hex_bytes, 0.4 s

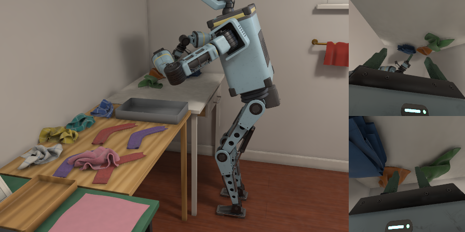R -16 586 2617, -40 92 6, -17 0 -99, 43. L -43 517 2205, 22 59 78, -96 -1 27, 101. Base. Camera 1489, -1 36 93, 100 2 0

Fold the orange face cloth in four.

4AB7AF99A7D99877B2A29800800800800800800156800800800
